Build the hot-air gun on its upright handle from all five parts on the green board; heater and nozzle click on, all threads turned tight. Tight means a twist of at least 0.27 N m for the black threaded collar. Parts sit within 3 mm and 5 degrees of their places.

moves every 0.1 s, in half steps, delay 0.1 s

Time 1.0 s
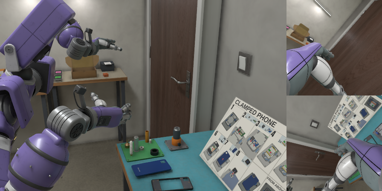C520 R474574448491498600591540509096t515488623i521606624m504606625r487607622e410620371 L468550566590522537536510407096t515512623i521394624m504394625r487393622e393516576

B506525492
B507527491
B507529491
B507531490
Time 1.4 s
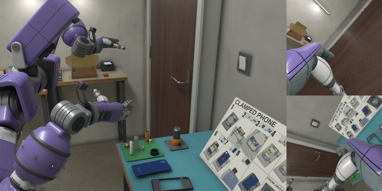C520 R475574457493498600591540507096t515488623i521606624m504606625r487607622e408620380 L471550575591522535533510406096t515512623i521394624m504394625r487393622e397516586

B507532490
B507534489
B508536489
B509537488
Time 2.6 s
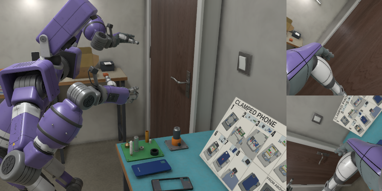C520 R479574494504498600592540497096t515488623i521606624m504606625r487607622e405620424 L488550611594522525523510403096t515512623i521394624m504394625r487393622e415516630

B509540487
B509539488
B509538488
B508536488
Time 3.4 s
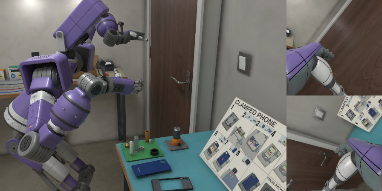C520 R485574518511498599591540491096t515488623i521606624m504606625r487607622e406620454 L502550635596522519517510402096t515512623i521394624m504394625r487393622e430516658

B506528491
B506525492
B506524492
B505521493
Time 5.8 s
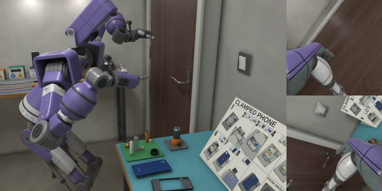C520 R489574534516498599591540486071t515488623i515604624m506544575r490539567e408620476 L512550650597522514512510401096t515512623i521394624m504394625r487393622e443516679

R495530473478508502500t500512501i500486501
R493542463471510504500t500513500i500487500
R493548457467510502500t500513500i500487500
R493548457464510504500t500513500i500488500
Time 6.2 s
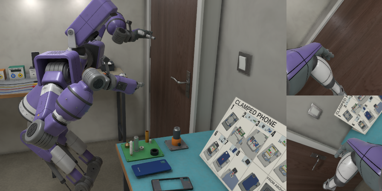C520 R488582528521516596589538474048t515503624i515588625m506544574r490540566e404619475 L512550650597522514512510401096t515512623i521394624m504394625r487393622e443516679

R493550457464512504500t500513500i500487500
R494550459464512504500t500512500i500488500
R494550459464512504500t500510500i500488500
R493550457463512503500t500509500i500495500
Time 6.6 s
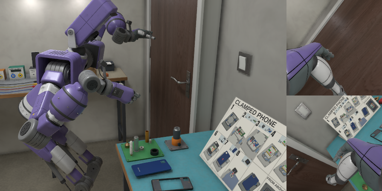C520 R487594518528540587585531458025t515518624i515573625m506543574r490540566e397618475 L512550650597522514512510401096t515512623i521394624m504394625r487393622e443516679

R493550457463512503500t500508500i500495500
R494548459464512504500t500503499i500494499
R493550461464512504500t501516495i502480494m500500498r500500498
R493550461465512502500t500501500i500499500m500500501r500499500
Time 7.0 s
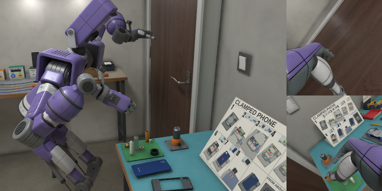C520 R486605508534562570580520443013t515526624i515565625m506543574r490540566e392618476 L512550650597522514512510401096t515512623i521394624m504394625r487393622e443516679

R493552461466512504500t501512497i502491497m500500499r500500499
R494552459464512504500t499494502i498510503m500500501r500500501
R495546464469510503500
R495536473476508502500t499493502
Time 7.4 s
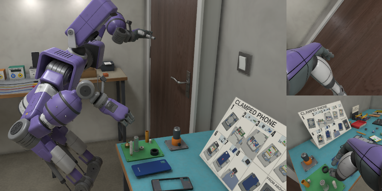C520 R485617499538578549574506433004t515533623i516560624m506543574r490540565e386620478 L512550650597522514512510401096t515512623i521394624m504394625r487393622e443516679

R498524484484506502500
R500510494493502502500i500501500
R501502498
hold
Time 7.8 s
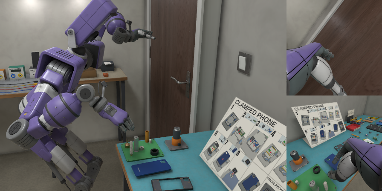C520 R484621496538583540572500431011t515528624i515565625m506544574r490540566e384620480 L512550650597522514512510401096t515512623i521394624m504394625r487393622e443516679

hold
R497510501500498500500
R494528504500494500500
R489550506500490500500
R486564508500486500500
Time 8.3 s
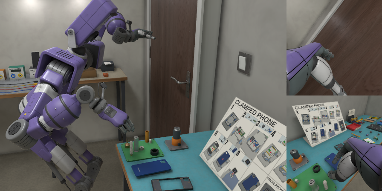C520 R484624496538583541574500432011t515528624i515565625m506544574r490540566e382622481 L512550650597522514512510401096t515512623i521394624m504394625r487393622e443516679

R490564509500488500500
R496552511500492500500
R499534508
R501514503
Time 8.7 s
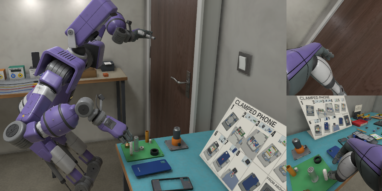C520 R482636498534583544579500439012t515528624i515565625m506544574r490540566e376626488 L512550650597522514512510401096t515512623i521394624m504394625r487393622e443516679

hold
R500500500
hold
R504506506
R510516512
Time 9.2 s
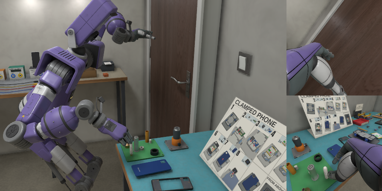C520 R482638499534583544579500439012t515528624i515565625m506544574r490540566e376627488 L512550650597522514512510401096t515512623i521394624m504394625r487393622e443516679

R513522516
R513522518
R511520517
R510518512
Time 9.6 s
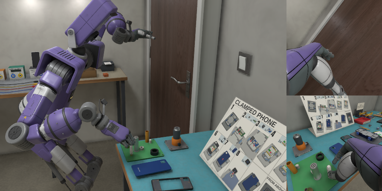C520 R484642502534583544579500439012t515528624i515565625m506544574r490540566e377629489 L512550650597522514512510401096t515512623i521394624m504394625r487393622e443516679

R508512507
hold
R499500502
hold
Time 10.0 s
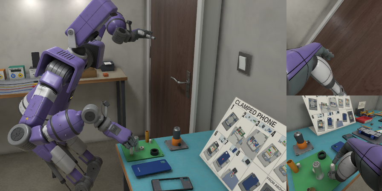C520 R486645503534583544579500439012t515528624i515565625m506544574r490540566e378630490 L512550650597522514512510401096t515512623i521394624m504394625r487393622e443516679

Rt500505500i500496500
hold
Ri500496500
Rt500504500i500495500
Rt500503500
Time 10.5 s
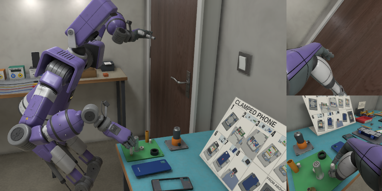C520 R486645504534583544579500439005t515532624i515562625m506543574r490540566e378630490 L512550650597522514512510401096t515512623i521394624m504394625r487393622e443516679

Rt500503500i500495500
Rt500501499i500498499
Rt501505498i501494498m500500498r500500499
Rt501508497i501492497m500500497r500500497
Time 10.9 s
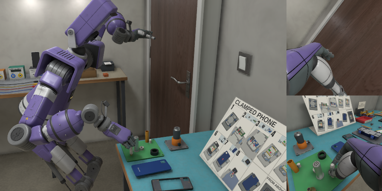C520 R486645504534583544579500439003t515534624i516559626m506543574r490540566e378630490 L512550650597522514512510401096t515512623i521394624m504394625r487393622e443516679

Ri501493498
Rm500500497r500500497
Rm500500497r500500497
Rm500500497
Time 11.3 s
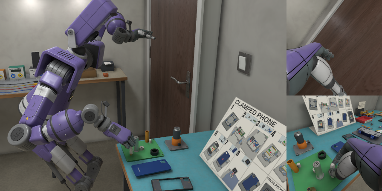C520 R486645504534583544579500439001t515534624i516558625m506544571r490540563e378630490 L512550650597522514512510401096t515512623i521394624m504394625r487393622e443516679

Rm500500497r500500497
hold
R500492500m500500497r500501497
R500478500
R500458500m500500497r500501498
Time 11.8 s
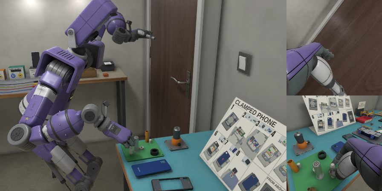C520 R486644504534583544579500439001t515535624i516558625m506544567r490541559e378630490 L512550650597522514512510401096t515512623i521394624m504394625r487393622e443516679

R501438498
R511428504m500501498r500501499
R525426512
R550440526501498498500
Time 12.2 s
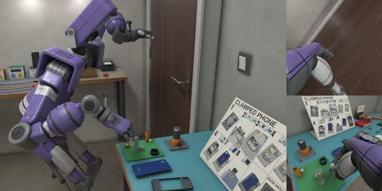C520 R486632504534583544579500439002t515535624i516558625m506544564r490542557e384626484 L512550650597522514512510401096t515512623i521394624m504394625r487393622e443516679

R578460538
R593476542499500497500
R599484544e625494498
R604486546
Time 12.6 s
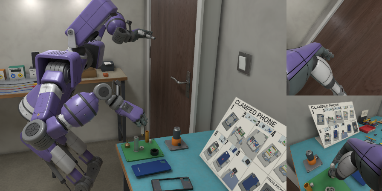C520 R501623511534583544579499439002t515535624i516558625m506545564r490542556e403619475 L512550650597522514512510401096t515512623i521394624m504394625r487393622e443516679

R601486549499500497500
R601486549
R595488547499500497500
R584492543499500497500
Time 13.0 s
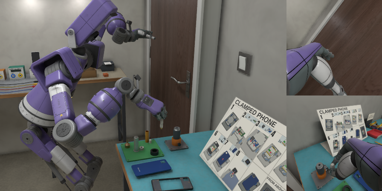C520 R522620520535583543579498439002t515535624i516558625m506545564r490542556e430621482 L512550650597522514512510401096t515512623i521394624m504394625r487393622e443516679

R572498536499500497500
R548510525
R523522513
R505522504
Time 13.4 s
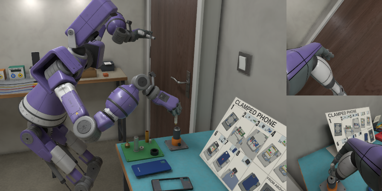C520 R537619527536583542579497439002t515535624i516558625m506545564r490542556e444622491 L512550650597522514512510401096t515512623i521394624m504394625r487393622e443516679

hold
hold
hold
R502504501
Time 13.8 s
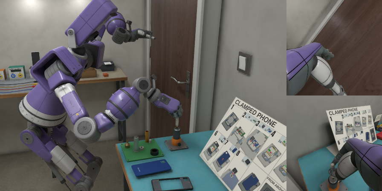C520 R538622528536583542579497439002t515535624i516558625m506545564r490542556e443623491 L512550650597522514512510401096t515512623i521394624m504394625r487393622e442516679

R503506499
R503508499
R500508500
R499510502
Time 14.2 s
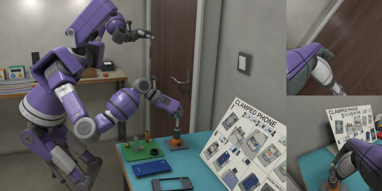C520 R538623527536583542579497439002t515535624i516558625m506545564r490542556e443624492 L512550650597522514512510401096t515512623i521394624m504394625r487393622e442516679

R499510502
R500506500
Ri501492497m500500499r500501499
hold
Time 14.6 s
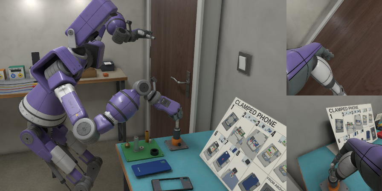C520 R538625528536583542579497439002t515535624i516558625m506545564r490542556e442624492 L512550650597522514512510401096t515512623i521394624m504394625r487393622e442516679

hold
Rt500504499i501496499
Rt500501500i500501500m500500501r500499501
Rt500499500
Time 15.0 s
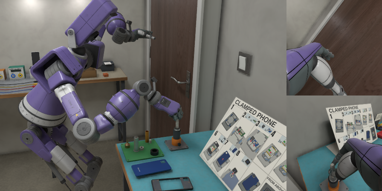C520 R538625528536583542579497439002t515534624i516558625m506545563r490543556e442624492 L512550650597522514512510401096t515512623i521394624m504394625r487393622e442516679

Rt500498500i499502500
Rt500498500i499502500
Rt500497500i499503500
Ri499504500m500500502r500500502
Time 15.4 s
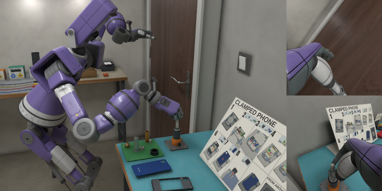C520 R538625528536583542579497439006t515532624i516560625m506545564r490542557e442624492 L512550650597522514512510401096t515512623i521394624m504394625r487393622e442516679

Rr500499505
Rm500498505r500499505
Ri500501500m500499503r500499506
Rt500499500i500501500m500497505r500499505
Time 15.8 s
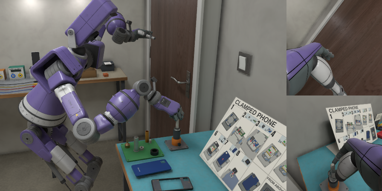C520 R538625528536583542579497439009t515530624i515564625m507544567r490541561e442624492 L512550650597522514512510401096t515512623i521394624m504394625r487393622e442516679

Rm500498504
Rm500499504
Rr500500501
R500494500
R500484500t500500501m500501501
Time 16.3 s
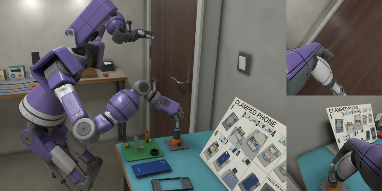C520 R538625528536583542579497439009t515529624i515565625m507542572r490540566e442624492 L512550650597522514512510401096t515512623i521394624m504394625r487393622e442516679

R501476498497500501500t500503501i500495500m500501502
R501474498497500503500t500504500
R500478500499500504500t500505500i500495500
R502484501499500504500t500505500i501495500
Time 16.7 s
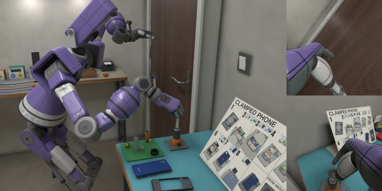C520 R538621527536584541579497439006t515531625i515562626m507543574r490540566e445622492 L512550650597522514512510401096t515512623i521394624m504394625r487393622e442516679

R502490501499500504500t500504500i501495500
R502496501498500506500t500505500i501495500
R500500500t500505500i500495500
R500500500499500504500t500505500i500495500
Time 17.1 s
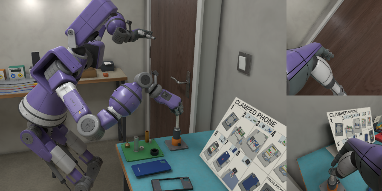C520 R538618527533585540579499439000t515536625i516556626m507543574r490540566e447620492 L512550650597522514512510401096t515512623i521394624m504394625r487393622e443516679

R500502500t500505500
R500506500499500502500t500504499i501495499
R500510500499500502500t501509497i502490497m500500498r500500498
R500514500m500500497r500500497
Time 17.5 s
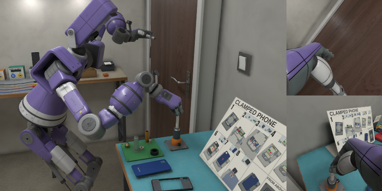C520 R538619527531586540579500439000t515541625i516553626m507543574r490540566e448620492 L512550650597522514512510401096t515512623i521394624m504394625r487393622e443516679

R500516500t501505498i501494498m500500497r500500497
R500516500t500505498m500500497r500500497
R500520500t500509497i501491497m500500497
R500526500i501492497r500501498
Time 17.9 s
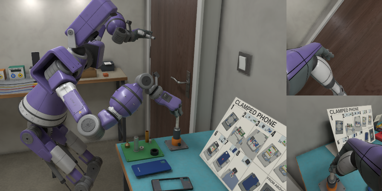C520 R538621527531586540579499439000t516540625i517550625m507543571r490540563e447621493 L512550650597522514512510401096t515512623i521394624m504394625r487393622e442516679

R501528498t500511497i501492497m500501498r500501498
Rt499510497m500501498
Rt499507498i500497499m499500500r500500501
Rt498505499i499499500m500500503r500499502
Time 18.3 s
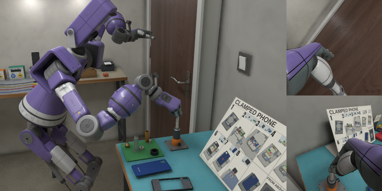C520 R538621527532586540579499439000t517540625i517550625m507544568r490541560e446621492 L512550650597522514512510401096t515512623i521394624m504394625r487393622e443516679

Ri500499500m500500504r500499503
R501518503t499510497i501494498m500500503
R502500501t500518494i503485494m500500498r500501499
R493486502t500515495i502487495m500500498r500501498e505486493
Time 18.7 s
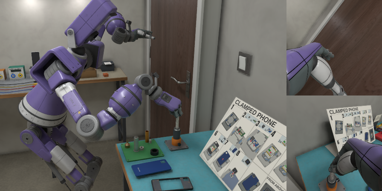C520 R538621527532586540579499439000t517541625i517551626m506544571r490540563e447621492 L512550650597522514512510401096t515512623i521394624m504394625r487393622e443516679

R476478502500500500500t499502498i499498498m500499500r500500501
R451488500503500499500t499488500i495511500m500500504r500499504
R423514499505500498500t500484500i497517500m500500505
R409534497505500498500t500486500i498515500
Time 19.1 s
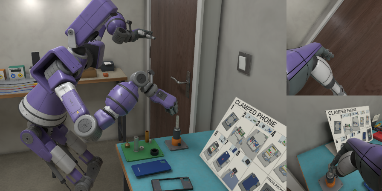C520 R531619527531586541579500439000t515537624i517556625m506543572r490540564e445620490 L512550650597522514512510401096t515512623i521394624m504394625r487393622e443516679

R405540498503500497500r500500501
R406540499505500498500
R406542500506498496500
R416544500e392500474
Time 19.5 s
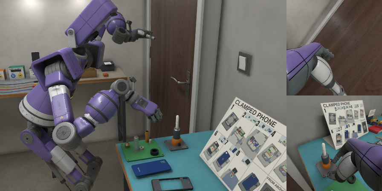C520 R511627527534583544579500439014t515526624i515568625m506544574r490540566e425625483 L512550650597522514512510401096t515512623i521394624m504394625r487393622e443516679

R437548502503500499500e413498486
R462552505e435506497
R485550505502500501500
R499536504
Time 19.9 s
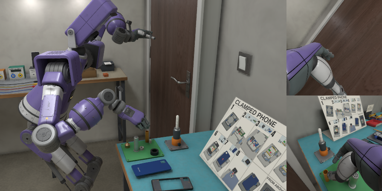C520 R499637528535582545579500439015t515526624i515568625m506544574r490540566e405626480 L512550650597522514512510401096t515512623i521394624m504394625r487393622e443516679

R502520501
hold
hold
hold
R507510509
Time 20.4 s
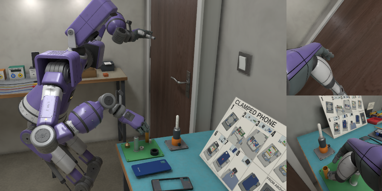C520 R499641528535582545579500439015t515526624i515568625m506544574r490540566e403627482 L512550650597522514512510401096t515512623i521394624m504394625r487393622e442516679

R513520516
R514524518
R513522518
R511518515
